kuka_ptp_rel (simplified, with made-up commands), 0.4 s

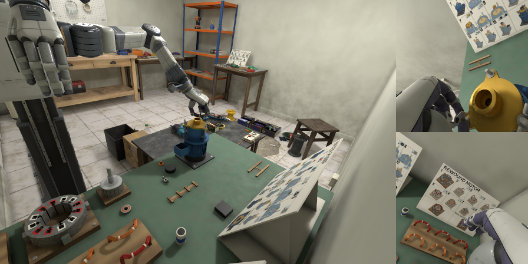R joints 141 -2 -111 103 -80 66 -79, 440 115 430, 0 0 -100, 100 0 0, 96, tips 15 -12 123, 21 106 124, 4 106 125, -13 107 122, -28 104 102. L joints 80 118 -106 124 34 -48 69, 309 599 191, -1 14 -99, -78 -62 -9, 3, tips 17 -33 106, 18 -58 107, 7 -44 67, -10 -41 61, -22 -41 55. Torso joints 747. Base. Camera 920 115 537, -69 54 -48, 59 81 6

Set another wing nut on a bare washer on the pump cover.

L: PTP_REL {A1 0.14, A2 -0.36, A3 -0.80, A4 -0.25, A5 -0.83, A6 0.21, A7 0.73}
L: GRIP(1.4)
